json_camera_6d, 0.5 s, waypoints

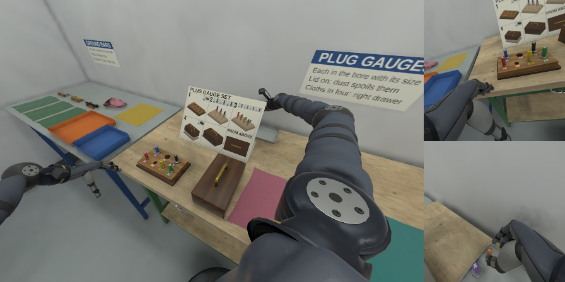R 241 -163 885, -53 56 63, 18 -65 73, 14, tips 15 26 124, 15 67 125, 6 43 74, -10 40 66, -21 39 59. L -424 165 579, 33 73 60, -17 67 -72, 96, tips 15 12 123, 21 -106 124, 4 -106 125, -13 -107 122, -28 -104 102. Base. Head -41 41. Camera 1451, 0 -75 -66
{"right": {"position": [0.241, -0.163, 0.885], "rotation": [-0.826, -0.506, -0.248, 0.180, -0.654, 0.735], "gripper": 0.014, "thumb": [0.015, 0.026, 0.124], "index": [0.015, 0.067, 0.125], "middle": [0.006, 0.043, 0.074], "ring": [-0.010, 0.040, 0.066], "little": [-0.021, 0.039, 0.059]}, "left": {"position": [-0.424, 0.165, 0.579], "rotation": [0.928, -0.132, -0.347, -0.174, 0.673, -0.719], "gripper": 0.096, "thumb": [0.015, 0.012, 0.123], "index": [0.021, -0.106, 0.124], "middle": [0.004, -0.106, 0.125], "ring": [-0.013, -0.107, 0.122], "little": [-0.028, -0.104, 0.102]}, "base": [0.000, 0.000, 0.000], "head": [-0.722, 0.723]}

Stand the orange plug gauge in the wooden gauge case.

{"right": {"position": [0.238, -0.164, 0.888], "rotation": [-0.827, -0.505, -0.247, 0.180, -0.654, 0.735], "gripper": 0.014, "thumb": [0.015, 0.026, 0.124], "index": [0.015, 0.067, 0.125], "middle": [0.006, 0.043, 0.073], "ring": [-0.010, 0.040, 0.066], "little": [-0.021, 0.039, 0.059]}, "left": {"position": [-0.424, 0.165, 0.580], "rotation": [0.928, -0.132, -0.348, -0.173, 0.672, -0.719], "gripper": 0.096, "thumb": [0.015, 0.012, 0.123], "index": [0.021, -0.106, 0.124], "middle": [0.004, -0.106, 0.125], "ring": [-0.013, -0.107, 0.122], "little": [-0.028, -0.104, 0.102]}, "base": [0.000, 0.000, 0.000], "head": [-0.721, 0.722]}
